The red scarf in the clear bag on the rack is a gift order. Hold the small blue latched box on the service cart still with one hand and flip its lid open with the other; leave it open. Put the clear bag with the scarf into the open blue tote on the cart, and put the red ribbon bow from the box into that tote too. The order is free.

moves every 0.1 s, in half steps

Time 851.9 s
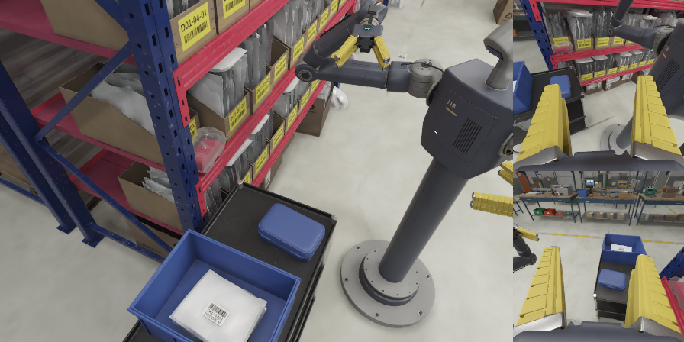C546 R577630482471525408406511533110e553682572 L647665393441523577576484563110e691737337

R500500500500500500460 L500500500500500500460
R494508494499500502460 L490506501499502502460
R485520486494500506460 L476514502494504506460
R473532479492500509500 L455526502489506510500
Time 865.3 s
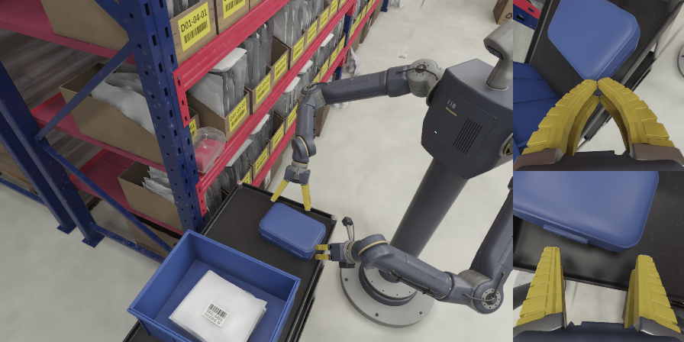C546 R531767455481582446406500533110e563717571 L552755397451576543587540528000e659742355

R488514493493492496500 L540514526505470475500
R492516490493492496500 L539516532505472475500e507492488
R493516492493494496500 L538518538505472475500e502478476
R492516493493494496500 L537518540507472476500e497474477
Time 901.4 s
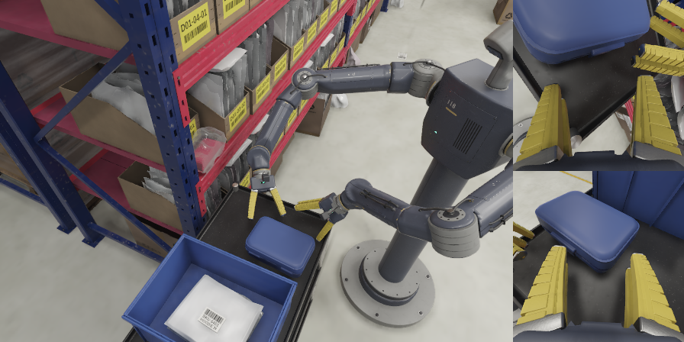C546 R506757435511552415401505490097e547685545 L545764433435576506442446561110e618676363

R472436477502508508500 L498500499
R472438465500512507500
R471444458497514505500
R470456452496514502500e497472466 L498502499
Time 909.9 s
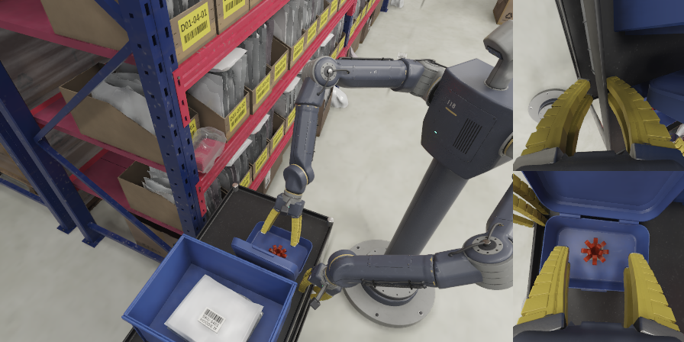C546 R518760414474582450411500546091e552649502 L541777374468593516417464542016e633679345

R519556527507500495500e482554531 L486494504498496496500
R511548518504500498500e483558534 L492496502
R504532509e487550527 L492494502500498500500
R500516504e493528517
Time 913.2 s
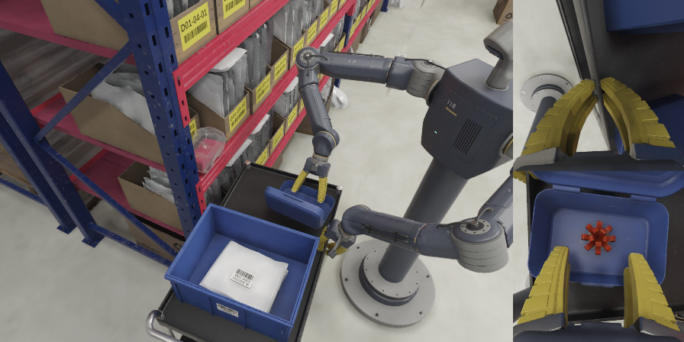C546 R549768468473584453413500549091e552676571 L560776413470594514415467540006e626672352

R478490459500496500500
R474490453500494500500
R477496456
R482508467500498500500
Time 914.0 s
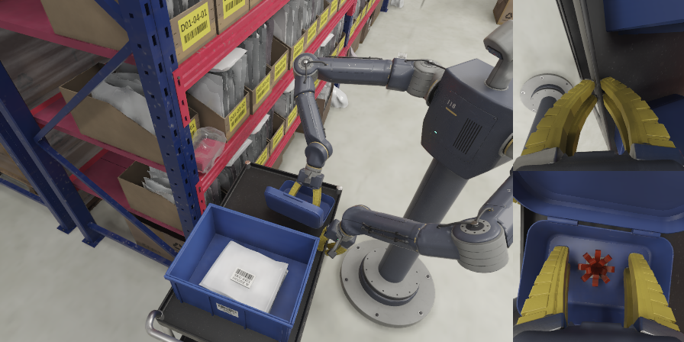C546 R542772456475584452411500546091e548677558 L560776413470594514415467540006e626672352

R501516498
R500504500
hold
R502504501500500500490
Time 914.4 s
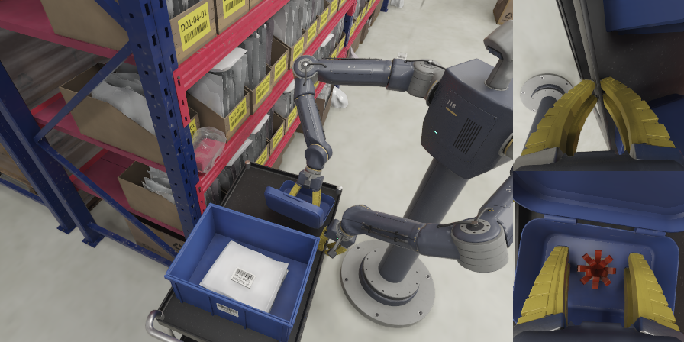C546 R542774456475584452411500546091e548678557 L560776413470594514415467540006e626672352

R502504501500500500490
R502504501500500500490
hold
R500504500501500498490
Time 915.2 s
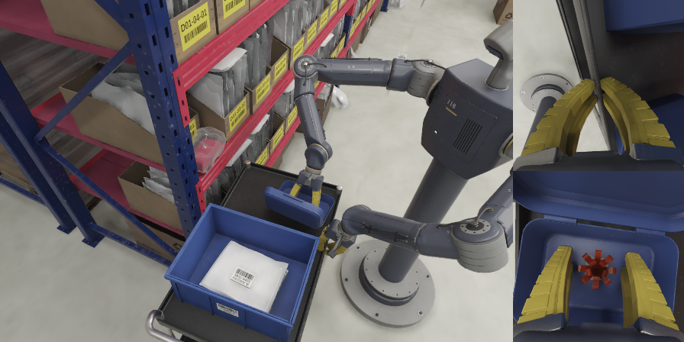C546 R542773456475584452411500546077e548678557 L560776413470594514415467540006e626672352

R502506501500500500471
hold
hold
R500508500
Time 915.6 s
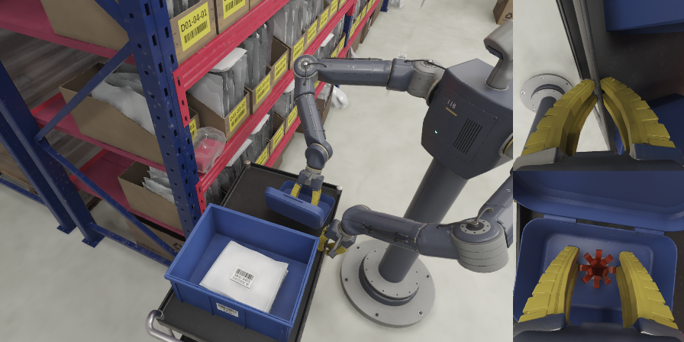C546 R542773456475584452411500546063e548678557 L560776413470594514415467540006e626672352

R500500500 L500500500500500500500
hold
hold
hold
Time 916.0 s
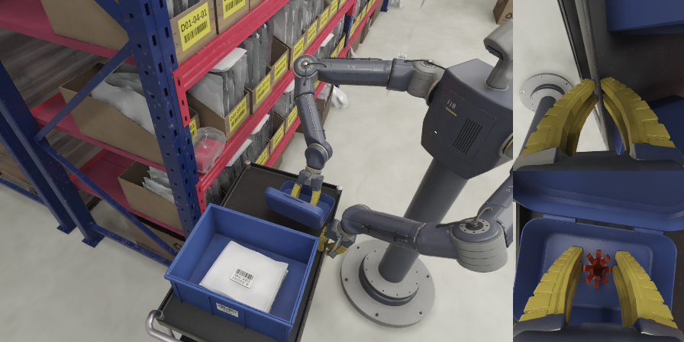C546 R542773456475584452411500546051e548678557 L560776413470594513414467539005e626672352

hold
R500488500500500500497
R500474500
R500460500
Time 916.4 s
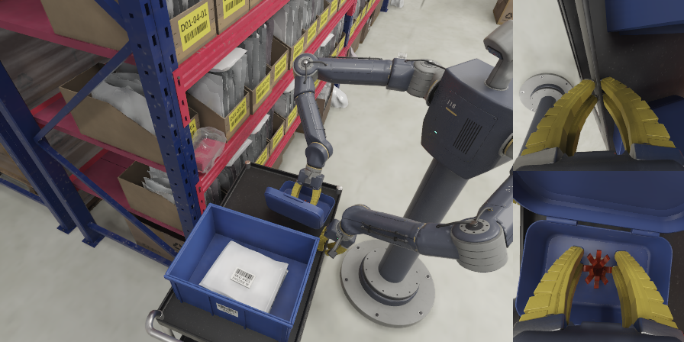C546 R542770456475584452411500546050e548676557 L560776413470594513414467539005e626672352

R500452500
R500444500
R500442500
R499454502
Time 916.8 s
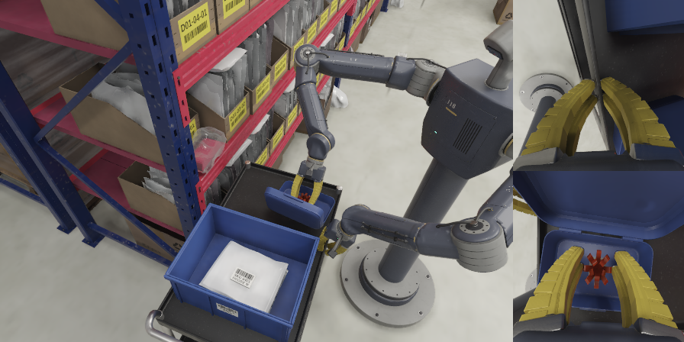C546 R542759456474584452411500546050e549667559 L560776413470594513414467539005e626672352

R500468500
R500484500
hold
R500500500
hold
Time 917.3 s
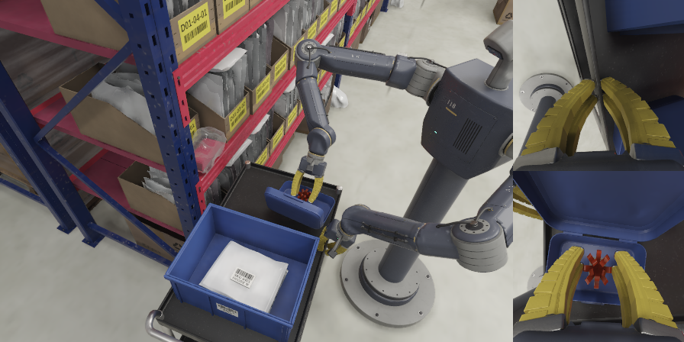C546 R542754456475584452411500546050e549663560 L560776413470594513414467539005e626672352

R500496500
R498482496
R496466491
R493442484500502500500
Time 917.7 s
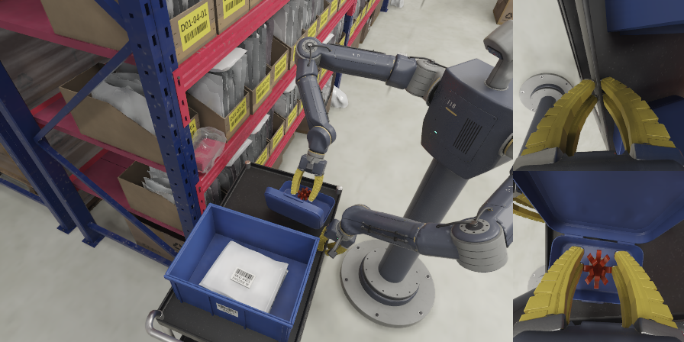C546 R542750455475584452411500546050e549660559 L560776413470594513414467539005e626672352

R491422481500504500500
R490410478500504500500
R489406475500504500500
R485406466500504500500
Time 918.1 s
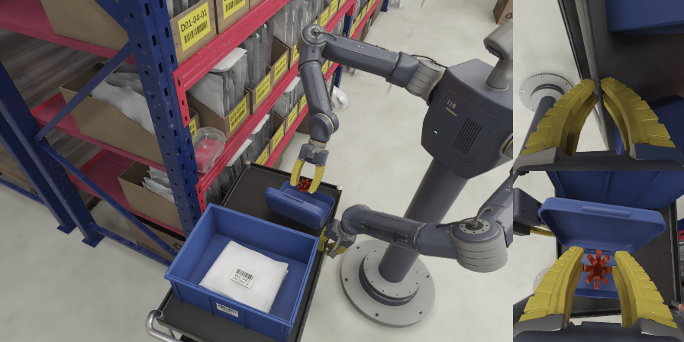C546 R540732450473584452413500549050e551645556 L560776413470594513414467539005e626672352

R480412456500504500500
R473428440500506500500
R466444427502508501500
R461468417502508501500
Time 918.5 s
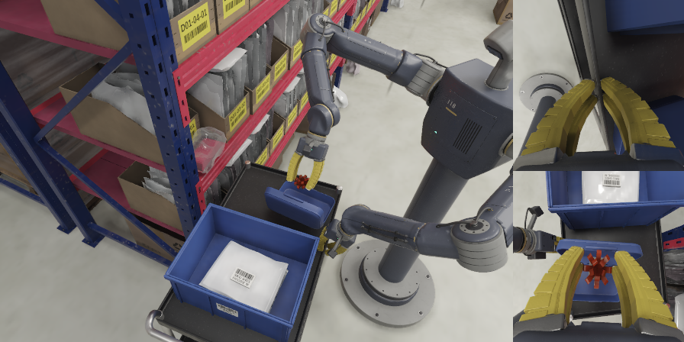C546 R534715438471584454415500553050e553633545 L560776413470594513414467539005e626672352

R457486410500508500500
R457498408500508500500
R458500406499508502500
R457500408499508502500
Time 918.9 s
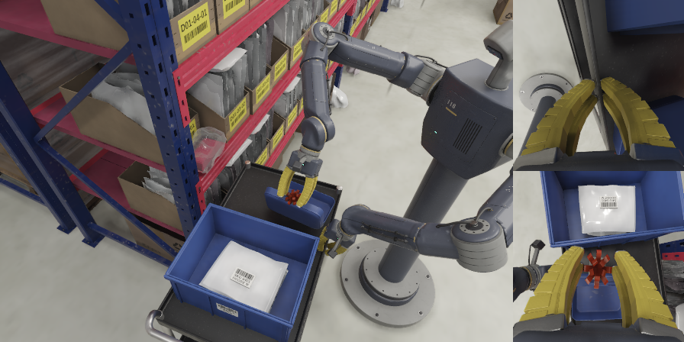C546 R525713417469584456418500558050e552634524 L560776413470594513414467539005e626672352

R455500407499508502500
R455504407499508502500e510526404
R457506408499508502500e514532401
R457516410499508502500e515544402
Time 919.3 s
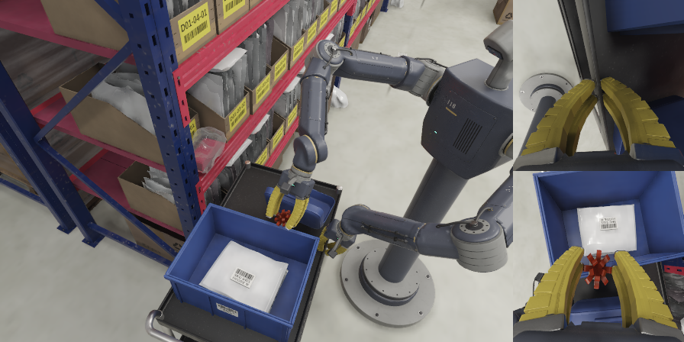C546 R515714397467584458422500562050e554640503 L560776413470594513414467539005e626672352

R458534413499508502500e517558403
R462554422499506502500e518570409
R468572435499506502500
R474588453499506502500
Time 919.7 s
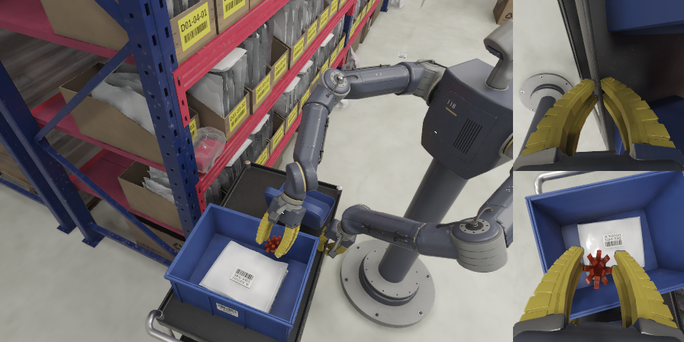C546 R508724380465585460425500566050e558655483 L560776413470594513414467539005e626672352

R481596466498504503500
R484598472498504503500
R486594476e527576453
R489582482501502503500
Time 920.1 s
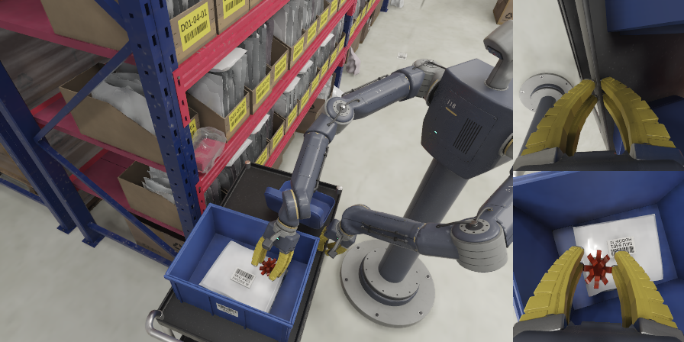C546 R504744373464584460426501568050e563673471 L560776413470594513414467539005e626672352

R493564489501502503500
R496550495
R497540498
R498534499
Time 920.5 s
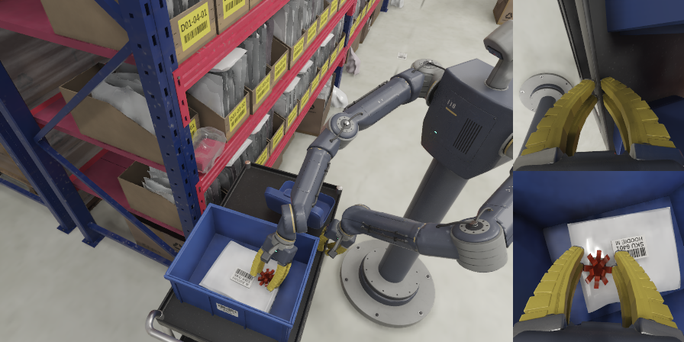C546 R503755371463584461427500568050e567683466 L560776413470594513414467539005e626672352

R500530500500502500529
R499518502
hold
R500500500
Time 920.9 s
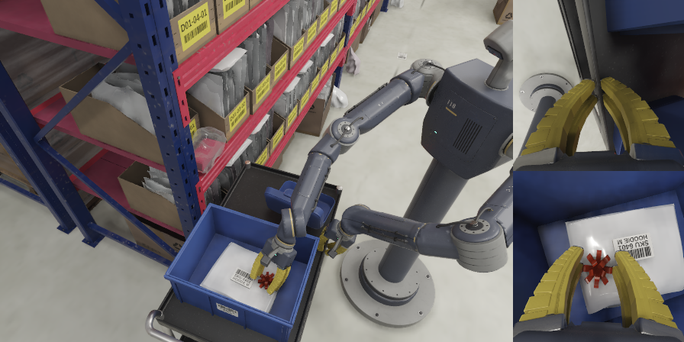C546 R503759371463584461428500569056e569686465 L560776413470594513414467539005e626673352

hold
hold
hold
hold
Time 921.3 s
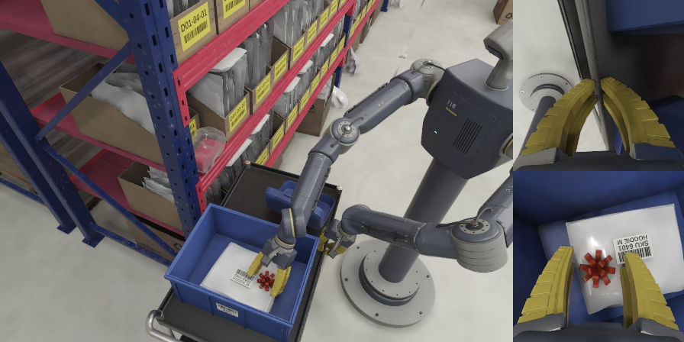C546 R503759371462584461428500569079e569686465 L560776413470594513414467539005e626673352

R504482505
R508460510
R509434519e466426538
R514416524502498501500e469410542
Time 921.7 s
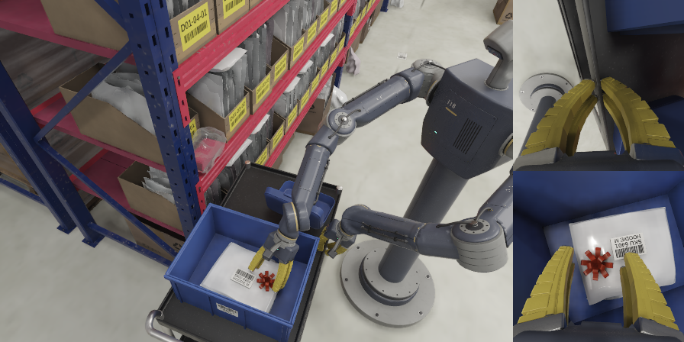C546 R505751373462584461428500569079e564677471 L560776413470594513414467539005e626673352

R510402531e474406545
R505398535504498500500e479412543
R497400545508498502500e484416546
R493408556508500502531e485424549
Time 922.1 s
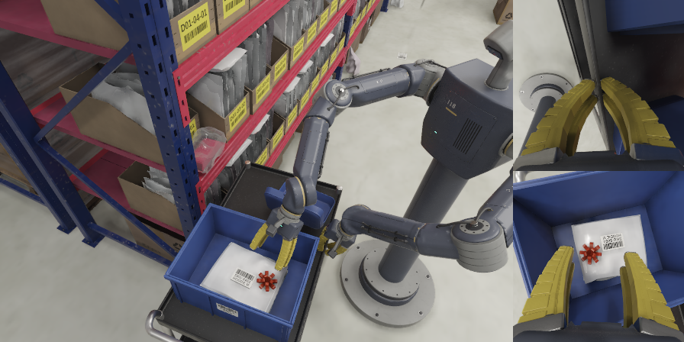C546 R506730381461584463427496568079e559657481 L560776413470594513414467539005e626673352

R481428572511500502500e484436560
R469448589514498504500e482450566
R461468598516496505500e480462570
R459482601516498505500e482472571
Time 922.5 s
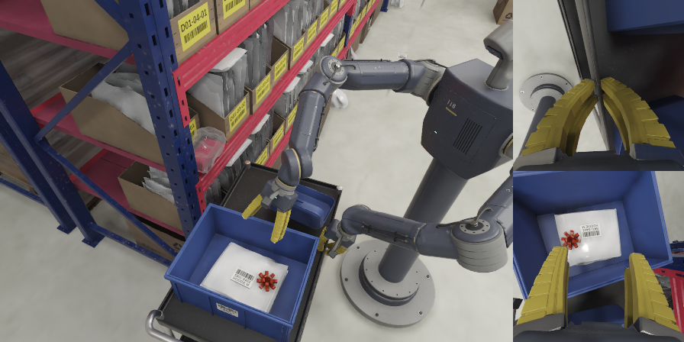C546 R500718399458586470426487566100e555645495 L560776413470594513414467539005e626673352

R457490602514498504500e484480567
R457492602513498505500e487482566
R457490602515498506500e489484566
R459490601515498506500e490486564
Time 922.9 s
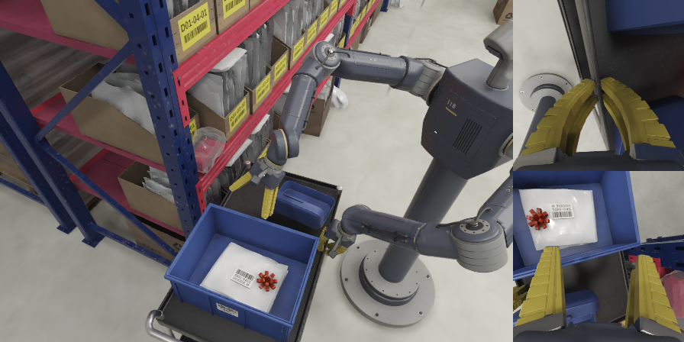C546 R491716421455587478426477563110e552641510 L560776413470594513414467539005e626673352

R458490600515498506500e488500567
R458492600516498505500e486512571
R457494602516498505500e491508567
R457492602515498506500e496498562
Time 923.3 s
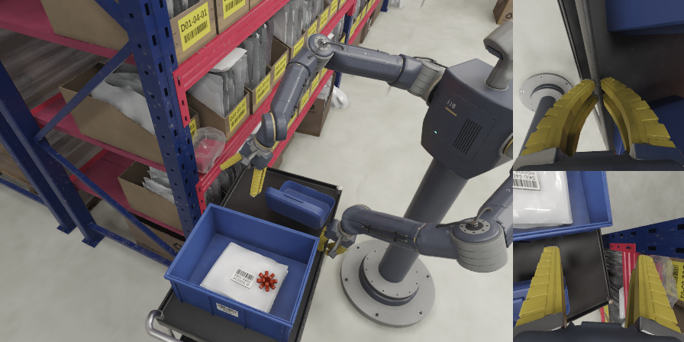C546 R481714444452587487426467559110e550642525 L560776413470594513414467539005e626673352

R458492600515500506500e499496557
R458494600515500506500e497510561
R458494600515498506500e497522565
R457496602515498506500
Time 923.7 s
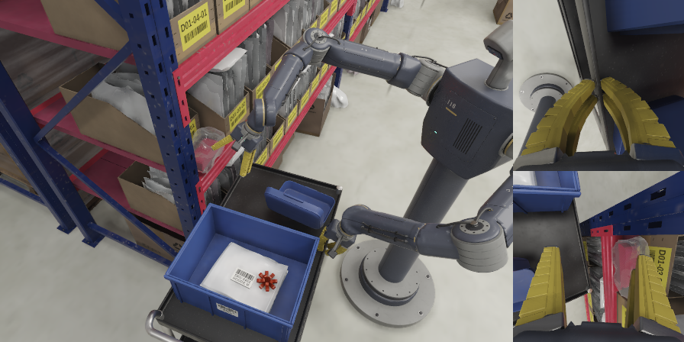C546 R472712466448585496427458554110e549644540 L560776413470594513414467539005e626673352

R458498600517498507500
R459498599517498507500
R461498595515498506500e506504545
R463500587513498505500e506502538
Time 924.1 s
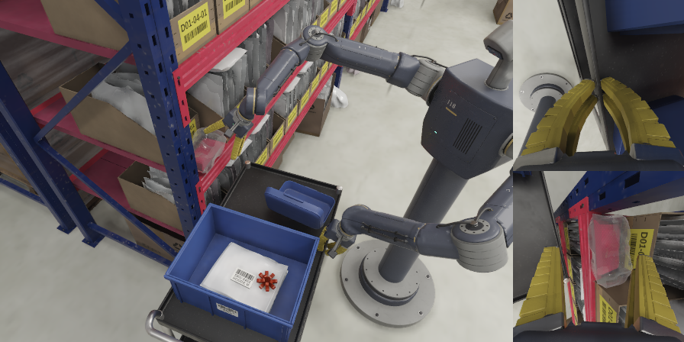C546 R463712488444582504428448547110e550646551 L560776413470594513414467539005e626673352

R472498564510498506500
R481500544507500504500
R491500523503500502500
hold
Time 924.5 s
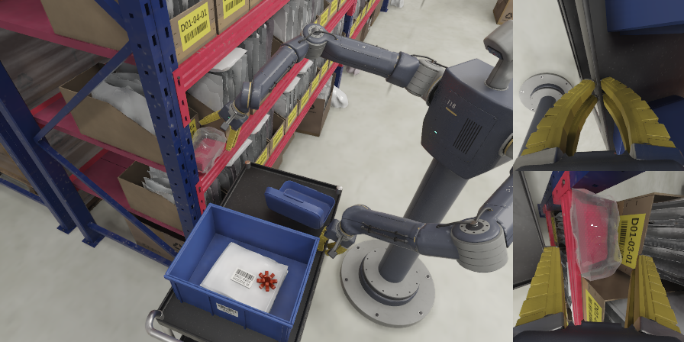C546 R459712499441580508429444543110e551647556 L560776413470594513414467539005e626673352

hold
hold
hold
R487516502
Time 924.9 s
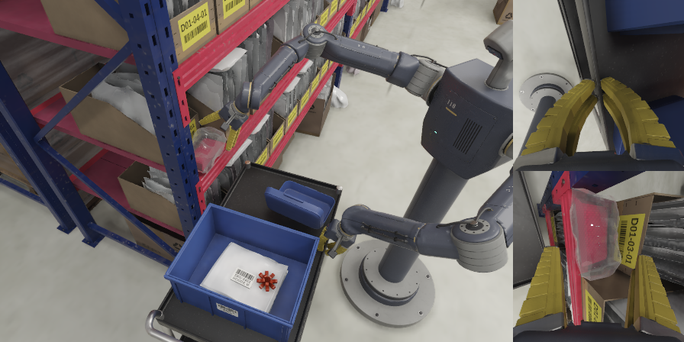C546 R458712499441580508430444543110e551647556 L560776413470594513414467538005e626673352

R475532506
R463546511
R459550511502500501500
R460550509
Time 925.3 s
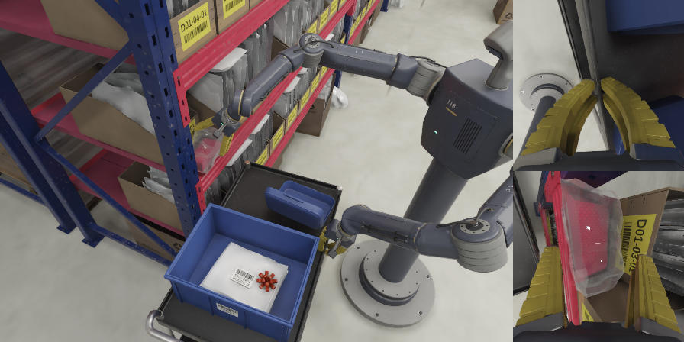C546 R450722501441581509429444543110e549654552 L560776413470594513414467538005e626673352

R466542506
R469538505
R472538504
R475536504
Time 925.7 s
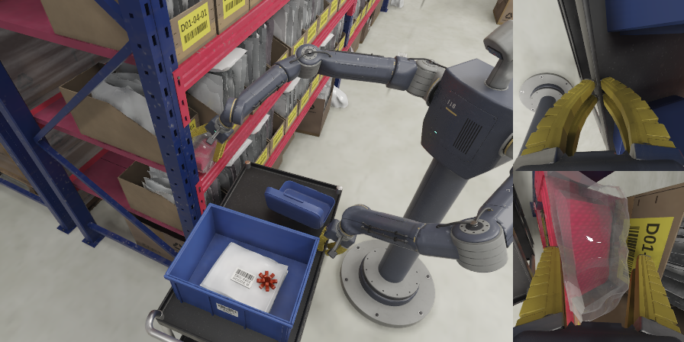C546 R444731502441580509429444543110e547662546 L560776413470594513414467538005e626673352

R477530503
R486520504
hold
R499506502500500500490
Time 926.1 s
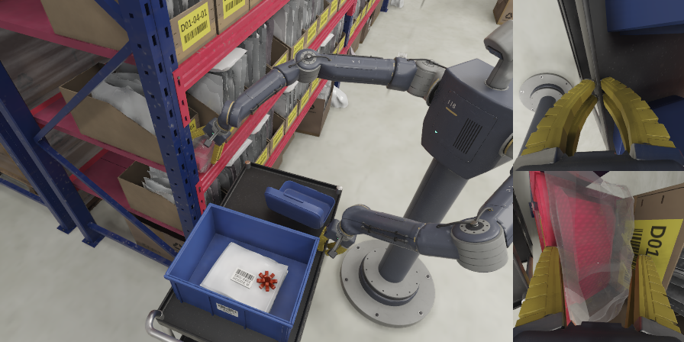C546 R442733502441580509429444543110e546665544 L560776413470594513414467538005e626673352

R497506501500502500490
R496508502500502500490
R499508502502500501500
Re500496496
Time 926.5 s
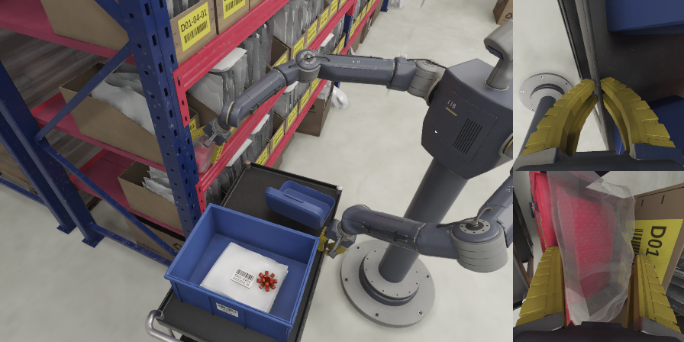C546 R442733502441580509429444543103e546665544 L560776413470594513414467538005e626673352

R496506502502500501490
R496506502500500500490
R499508502500500500490
R499508502500500500490
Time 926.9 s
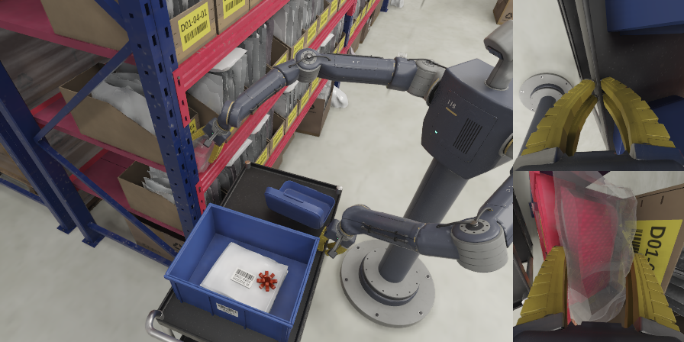C546 R442733502441580509430444543094e546664543 L560776413470594513414467538005e626673352

R499508502500500500490
R498508503500500500490
R498508503500500500490
R498508503500502500490
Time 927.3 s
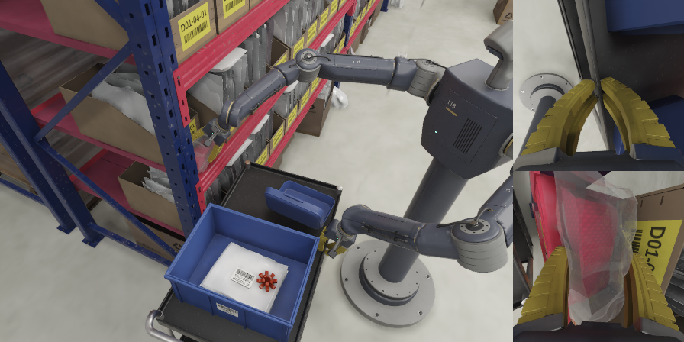C546 R442733502441580508430444543087e546665543 L560776413470594513414467538005e626673352

R499506502502502501490
R499506502502500501490
hold
hold
hold
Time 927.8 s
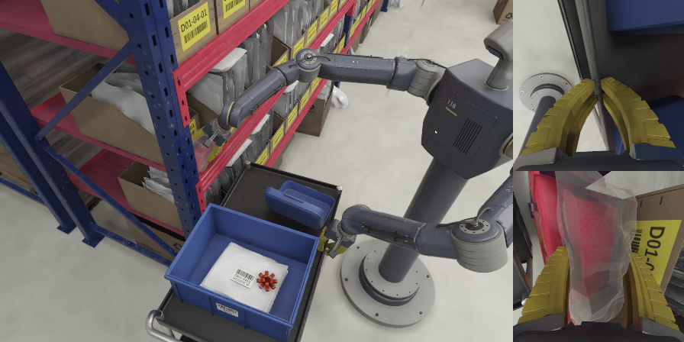C546 R442733502441580509430443543084e546664543 L560776413470594513414467538005e626673352

R502492501
R507474500501500498490
R515462495
R526452487
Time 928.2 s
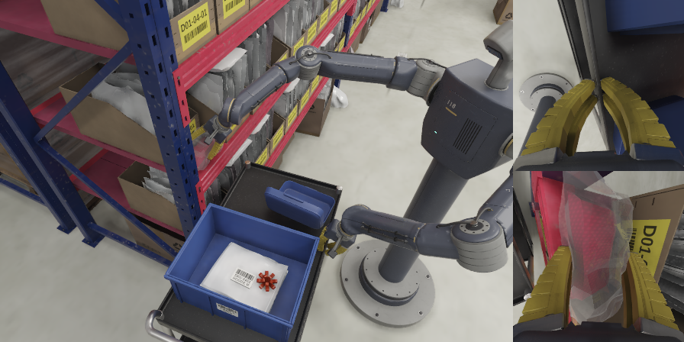C546 R443729501441580509430444543082e547661545 L560776413470594513414467539005e626673352

R545452478
R564458470e512448528
R571468465500500500500e511450520
R568472468e510458515
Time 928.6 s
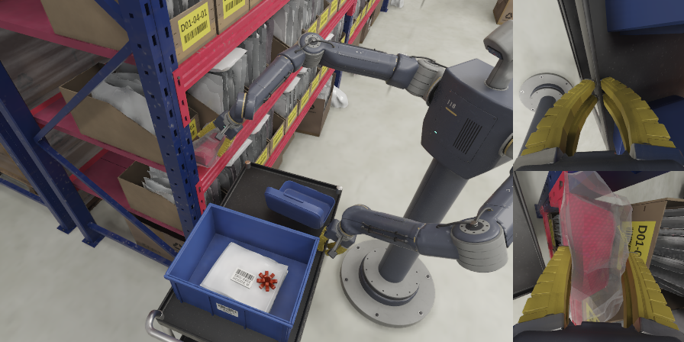C546 R456720495441580509430443543082e549651550 L560776413470594514414467539005e626673352

R554480476
R536486482
R519494491
hold
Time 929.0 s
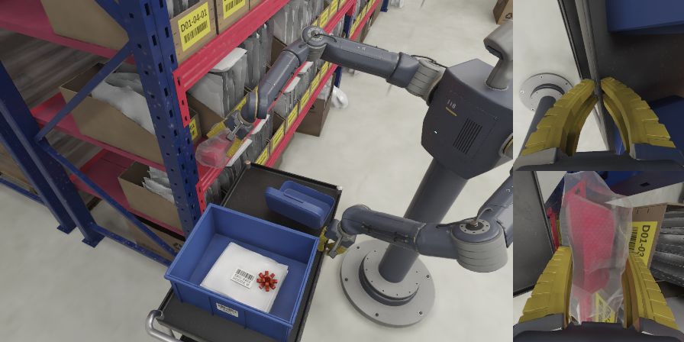C546 R464717491441580509430443543082e550647552 L560776413470594513414467539005e626673352

hold
hold
hold
hold
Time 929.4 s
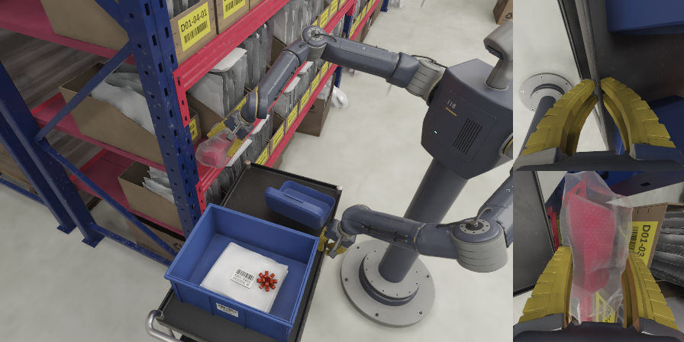C546 R464717491441580509430444543082e550647552 L560776413470594513414467538005e626673352

hold
hold
hold
hold
